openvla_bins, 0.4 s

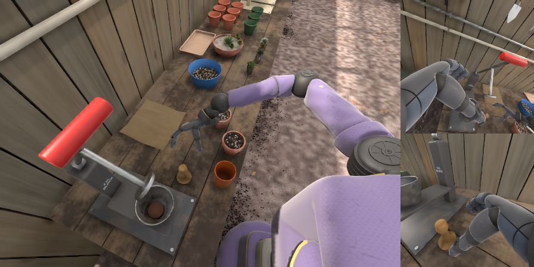R -52 48 684, -14 95 28, -98 -17 9, 83, tips 17 -11 104, 26 92 107, 7 92 107. L -96 168 170, 14 -40 90, 99 0 -16, 83, tips 17 11 104, 26 -92 107, 7 -92 107. Camera 741, 2 -54 -84

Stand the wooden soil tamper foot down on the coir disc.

128 129 129 128 128 128 241 128 133 129 128 121 128 128 122 128 128 128 128 128 128 128 255 128 128 128 128 128 128 128 128 128
